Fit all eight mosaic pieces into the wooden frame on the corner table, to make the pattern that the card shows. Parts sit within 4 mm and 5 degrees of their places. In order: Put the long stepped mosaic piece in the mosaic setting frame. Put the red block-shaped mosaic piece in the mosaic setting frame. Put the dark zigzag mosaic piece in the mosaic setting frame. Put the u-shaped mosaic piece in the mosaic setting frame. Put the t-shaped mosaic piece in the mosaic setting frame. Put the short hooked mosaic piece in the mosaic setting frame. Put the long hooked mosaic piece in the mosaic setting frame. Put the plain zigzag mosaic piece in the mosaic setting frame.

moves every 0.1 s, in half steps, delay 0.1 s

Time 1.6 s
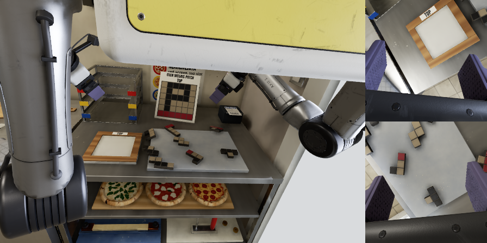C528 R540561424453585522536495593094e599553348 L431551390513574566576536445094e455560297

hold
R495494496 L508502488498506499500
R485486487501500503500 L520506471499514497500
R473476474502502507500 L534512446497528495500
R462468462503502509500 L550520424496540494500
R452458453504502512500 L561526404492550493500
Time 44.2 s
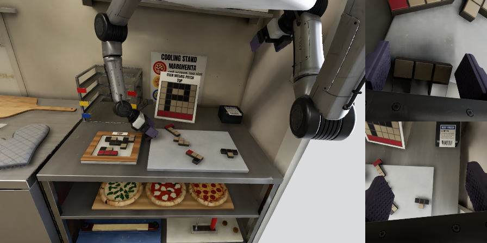C528 R578513433484567573597495525094e583541343 L477619442576563516526492404080e430511454

hold
hold
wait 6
L502480501
L498458499500496500500e482468522
L484440499501478503500
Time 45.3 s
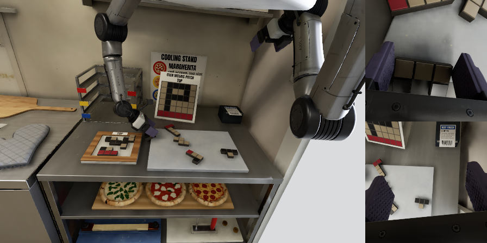C528 R578513433484567573597495525094e583541343 L477618442576563516526492404075e429510455

L468438494500456506500
L454452487498432508500
L441472487495416509500
L435486485492408510500
L433492486492406510500
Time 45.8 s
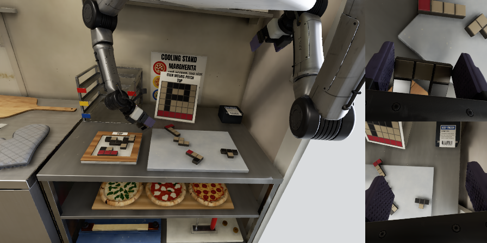C528 R578513433484567573597495525094e583541343 L468605440559567545565493425075e420502452

L431498486491404508500
L430502481490404505500
L430504481488406504500e492508466
L430504481487406502500e494504475
L431506480487406500500
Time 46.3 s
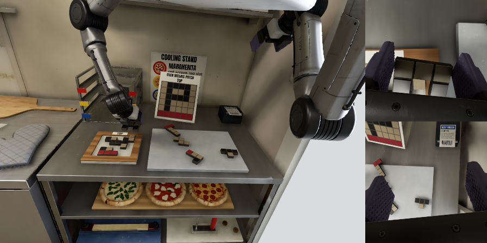C528 R578513433484567573597495525094e583541343 L450604436505575566600495498075e415503441

L428510474488406498500
L429512473489406496500
L432514471489406494500
L433516472490406492500
L434520470490406491500
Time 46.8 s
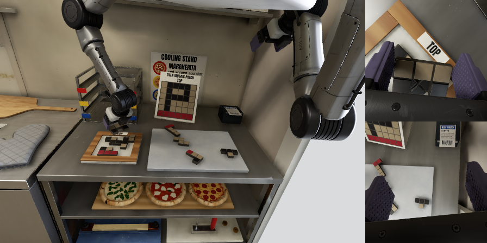C528 R578513433484567573597495525094e583541343 L432607430460582541568497573075e412501436

L438524471493412489500
L448526472495420490500
L463528477496440492500
L477526486497460495500
L487522494499480497500
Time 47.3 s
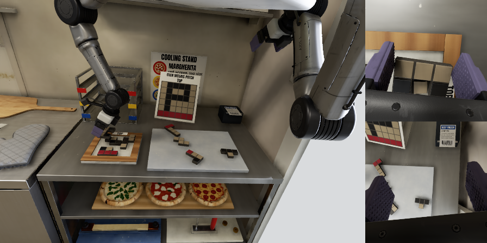C528 R578513433484567573597495525094e583541343 L418613423451587502502499600075e409498434

L494516498
L498510499
L501506498
hold
hold
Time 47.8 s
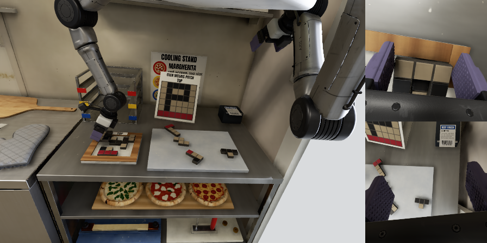C528 R578513433484567573597495525094e583541343 L416617422452588497493500600075e410500432

hold
L499500502
L499502502
L499506502501500498500
L502508501
L502510501
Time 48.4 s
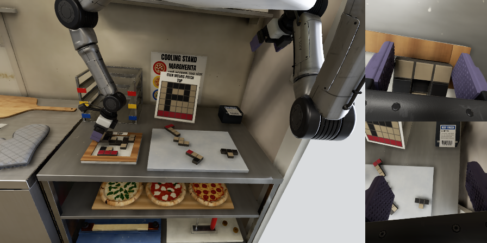C528 R578513433484567573597495525094e583541343 L416618422453588497493500600075e410501432

L504510501
L502508501
L501508498
L501508498
L500510500
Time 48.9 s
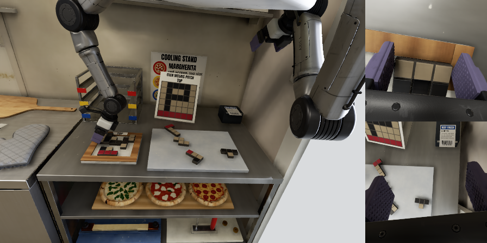C528 R578513433484567573597495525094e583541343 L417620422453588497493500600075e411503431

L499508502
hold
L500500500
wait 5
L500500500500500500510
L500500500500500500508
hold
L502500501
hold
hold
L500500500
hold
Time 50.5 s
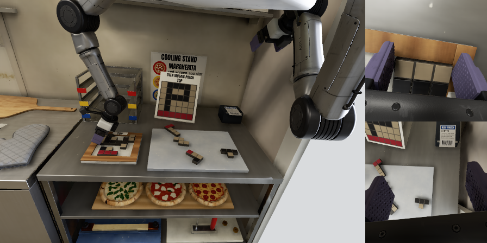C528 R578513433484567573597495525094e583541343 L417621422453588497493500600075e412504430

hold
hold
L500496500
L506480500502502501500
L519464500501506503500
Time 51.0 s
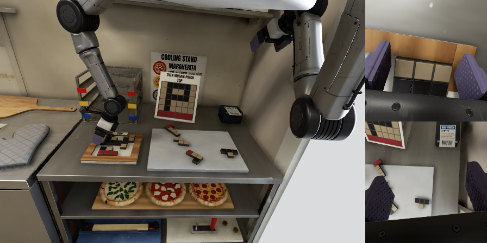C528 R578513433484567573597495525094e583541343 L417621422453588497493500600083e411503431

L550458502499516502500
L584462500499528504507
L611468501501536504500
L625474499500540506500
L630480501500542506500
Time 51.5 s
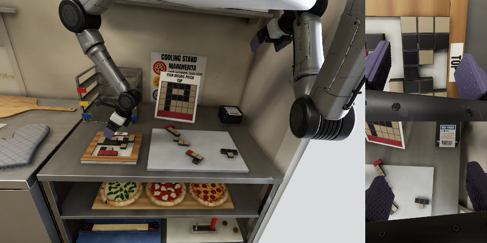C528 R578513433484567573597495525094e583541343 L435611422451587508514499599083e412503433

L633484499501544504500
L633486497503544505500
L633488499503542505500
L635490500503542505500
L633492499503542505500
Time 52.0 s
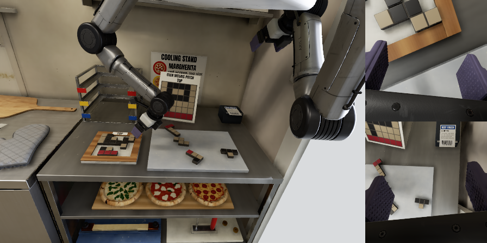C528 R578513433484567573597495525094e583541343 L466607422453585525546500589090e425519430

L631494499504542506500
L633496499505542504500
L635496498503542503500
L635496498503542503500
L633498497505542504500
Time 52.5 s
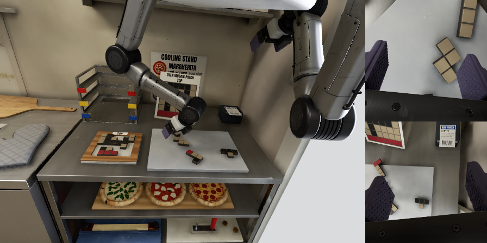C528 R578513433484567573597495525094e583541343 L504606422464581545578500562090e448534429

L633498497506544502500
L634500495504544501500
L634502495504542501500
L637504494506542502500
L632506495506542502500
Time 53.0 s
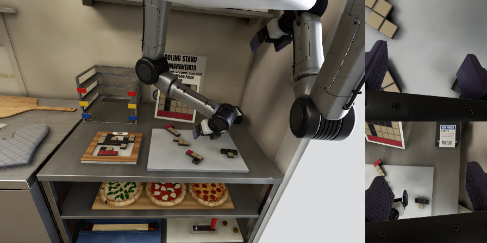C528 R578513433484567573597495525094e583541343 L538606420482578560596500528090e475541428

L618510494504538499500
R500500500 L598510496503532499500
L568510497503522499500
L540510499500512500500
L520510498500506500500
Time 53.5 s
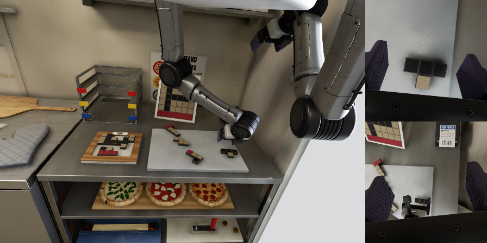C528 R578513433484567573597495525094e583541343 L563608419499576565600500501090e497542427

L509508499500504500500
hold
L500502500
hold
hold
L500512500
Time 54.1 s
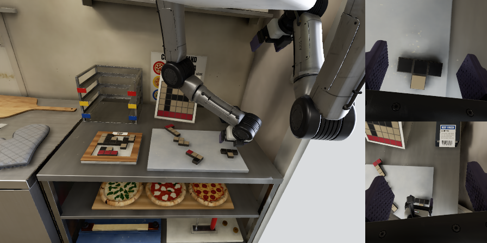C528 R578513433484567573597495525094e583541343 L565610419501576565600500499090e500541426

L498528499
L498538499
L498540499
L498532499
L498520499
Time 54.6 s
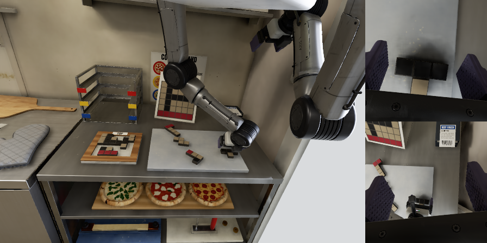C528 R578513433484567573597495525094e583541343 L565616419501576565600500499090e502541423

L498510499498500499500
hold
L500500500
L500500500500500500474
hold
hold
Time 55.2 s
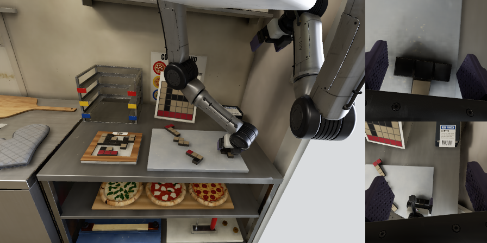C528 R578513433484567573597495525094e583541343 L565619419501576565600500499090e503541422

hold
hold
hold
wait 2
L497482501
L489464501
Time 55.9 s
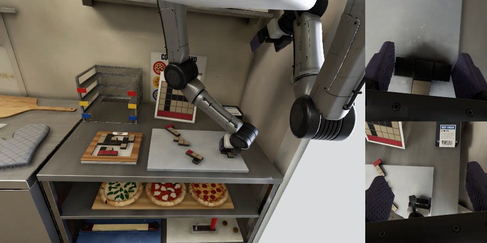C528 R578513433484567573597495525094e583541343 L565619419501576565600500499074e503541422

L460456506
L428460508e427500543
L397468513502498501500
L382476514502496501500
L374482513
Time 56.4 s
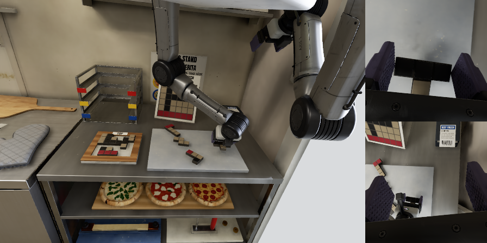C528 R578513433484567573597495525094e583541343 L552610421501576565600500499074e488542431

L371486515500498500500
L373490515500498500500
L373492515500496500500
L373496515
L373498515502498501500
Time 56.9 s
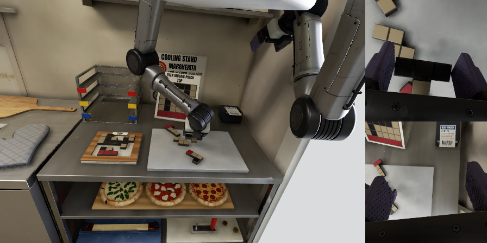C528 R578513433484567573597495525094e583541343 L523606424500576565600500501074e461536439

L374498513502498501500e424456528
L375500514500496500500
L375502516
L373504515499498502500
L372504513499498502500
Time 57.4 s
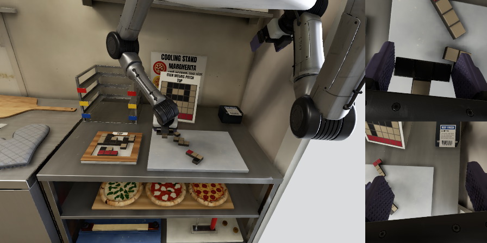C528 R578513433484567573597495525094e583541343 L487606428498576565600500504074e441524446

L374506513500496500500
L375512514
L377516515500498500500
L389518512499498502500
L404520511
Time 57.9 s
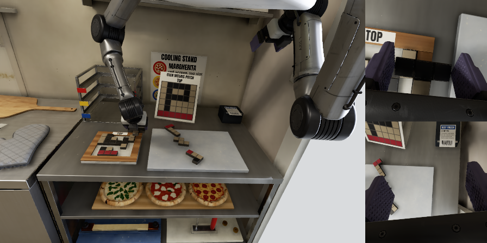C528 R578513433484567573597495525094e583541343 L458608432496576565600500506074e428513449

L432522507500498500500
L459522503e501504496
L483518501
L496512501
L500508500
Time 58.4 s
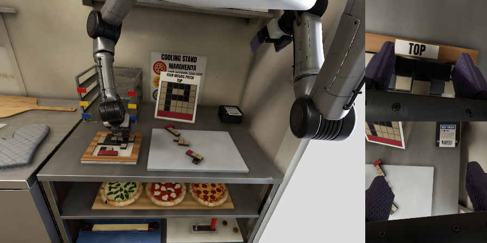C528 R578513433484567573597495525094e583541343 L439614434496576565600500507074e425511448

hold
hold
L500500500
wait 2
L500502500
L499504502
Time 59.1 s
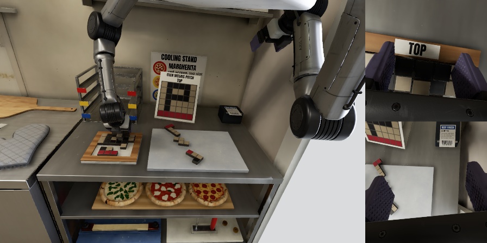C528 R578513433484567573597495525094e583541343 L439615434495576565600500507074e426512447

L501506503
L502506501
L503508499
L501508498
L500508500
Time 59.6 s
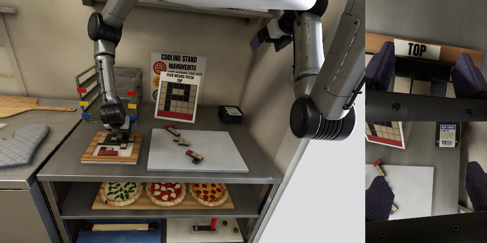C528 R578513433484567573597495525094e583541343 L439616434495576565600500507074e426513447

L500508500
L501508498
L501508498
L498506499
hold
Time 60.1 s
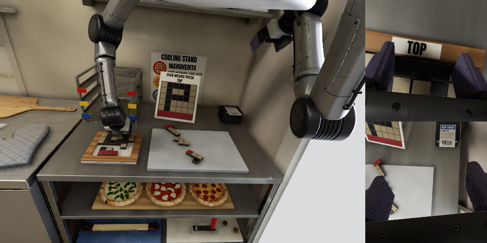C528 R578513433484567573597495525094e583541343 L440619434495576565600500507074e427514445

hold
hold
L500502500500500500510
L500502500500500500509
hold
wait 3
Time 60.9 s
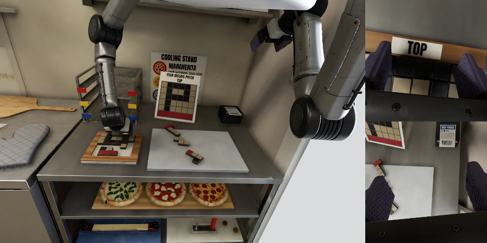C528 R578513433484567573597495525094e583541343 L439619434495576565600500507083e427514445

L503490499500502500500
L507472498500506500500
L530458491500522500500
L564454479500544500500
L600458465500566500481
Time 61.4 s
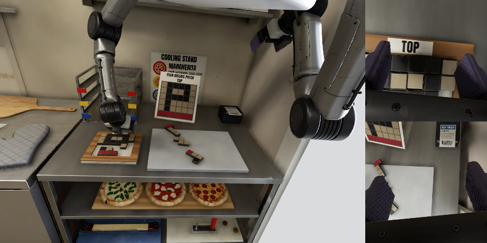C528 R578513433484567573597495525094e583541343 L444613433502576565600500497083e426512447

L623466458500582500500
L635476454500592500500e534512530
L639484449498594499500
L638488446498596499500
L634490445498596499500
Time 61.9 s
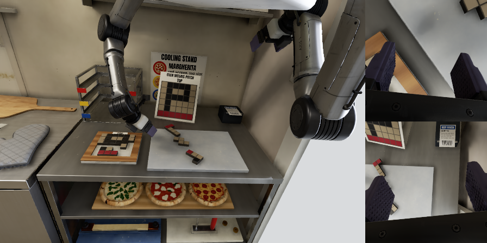C528 R578513433484567573597495525094e583541343 L475606421544577546571501430068e432513454

L634494445500596500500e562516541
L634498443500596500500e577518546
L632502442498596499500e592520547
L628504443498596499500e610520549
L620508447497592501500e630518547
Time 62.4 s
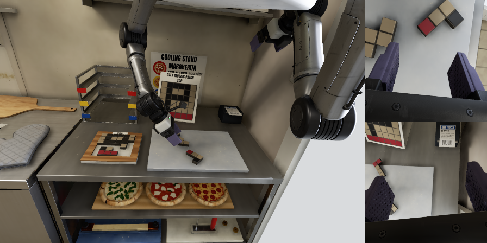C528 R578513433484567573597495525094e583541343 L508605406563577498495501400064e449518464

L607512451499582502500e643514538
L582514462500564500500e632506526
L554516476500542500500e600502516
L529514488499524502500e561502507
L513512494499512502500e529502501
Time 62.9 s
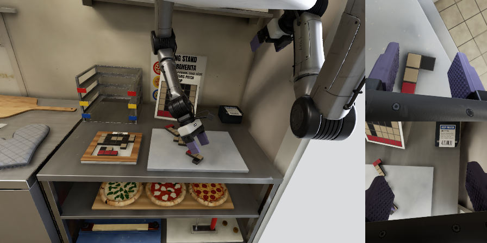C528 R578513433484567573597495525094e583541343 L530608396552578464443501418064e480521472

hold
L501504498
hold
hold
hold
L500514500
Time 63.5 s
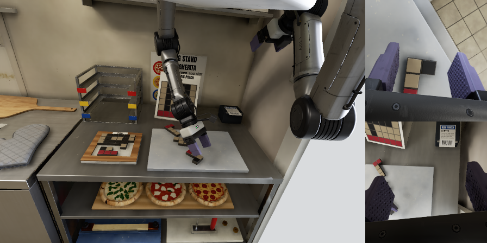C528 R578513433484567573597495525094e583541343 L531610396550578462440500420064e484521471

L500528500
L501540498
L503542499
L500534500
L499522502
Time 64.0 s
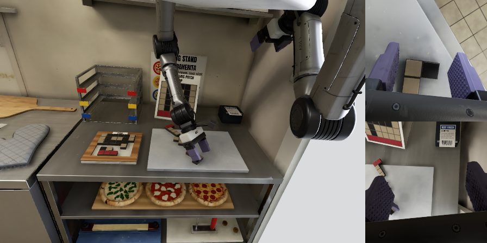C528 R578513433484567573597495525094e583541343 L531617396550578462440500420064e483525467

L499510502
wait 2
L500500500500500500474
hold
L500502500
hold
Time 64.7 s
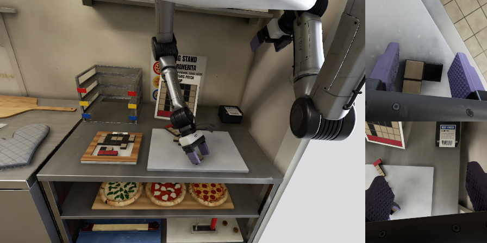C528 R578513433484567573597495525094e583541343 L531620396551578462440500420064e482526465

hold
hold
hold
hold
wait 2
L498480499500498500500
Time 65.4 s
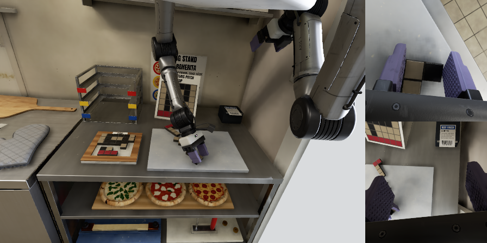C528 R578513433484567573597495525094e583541343 L531620396551578462440500420049e482526465

L489462501500492500500
L460454508500474500500
L426458514500454500500
L395464518498434499500
L383472523501422498500e353484454
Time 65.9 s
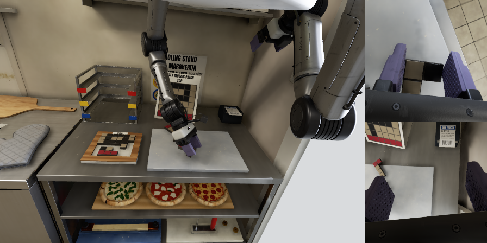C528 R578513433484567573597495525094e583541343 L523612397556578471454500411049e471523467

L374482526501418498500e374482448
L372488525501416498500e395482447
L368492524500416500500
L364494523500416500500
L364498523502416501500
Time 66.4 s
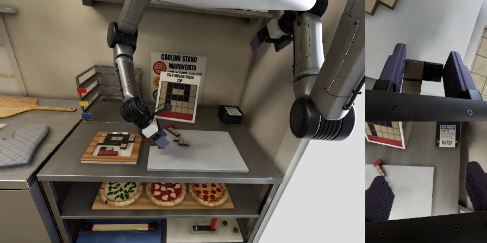C528 R578513433484567573597495525094e583541343 L489607404560578519530499405049e440519455

L364502525502416501500
L362504522502416501500
L361506520500418500500e462488456
L360512517500418500500e469488460
L363516519500418500500
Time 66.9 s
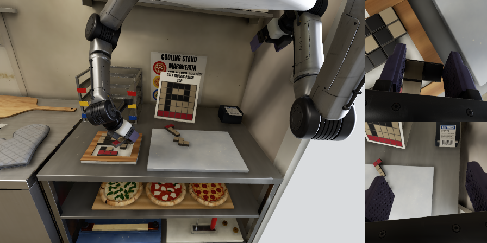C528 R578513433484567573597495525094e583541343 L454607410533578554586499449049e426514442

L371520515501422503500
L384524513501432503500
L417526509499452502500
L450524505500470500500
L477520501500484500500
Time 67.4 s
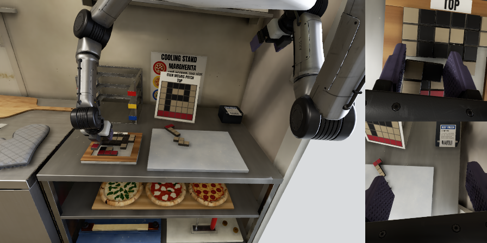C528 R578513433484567573597495525094e583541343 L426613414499578563600500502049e420512434

L492516499
L497510501
L500506500
hold
hold
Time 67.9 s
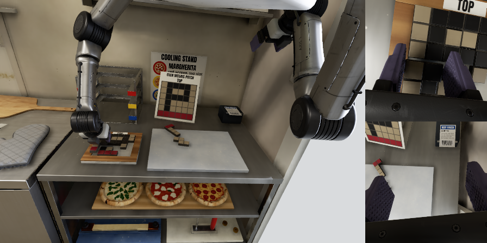C528 R578513433484567573597495525094e583541343 L424616414496577563600500507049e421514432

L500500500
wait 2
L499504502
L499506502
L501508503
L502508501
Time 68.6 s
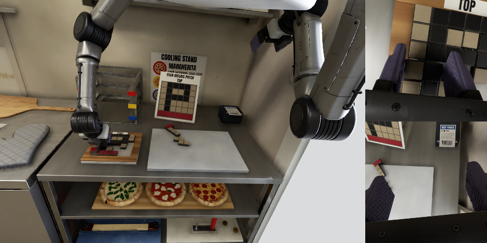C528 R578513433484567573597495525094e583541343 L424617414496577563600500507049e421514432

L501510503
L501510503
L502508501
L501508498
L500510500
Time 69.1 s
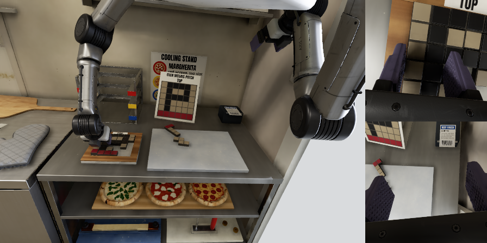C528 R578513433484567573597495525094e583541343 L425619414496577563600500507049e422516431

L500510500
hold
hold
L498500499
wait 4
L500500500
L498500499500500500510
L500500500500500500509
hold
hold
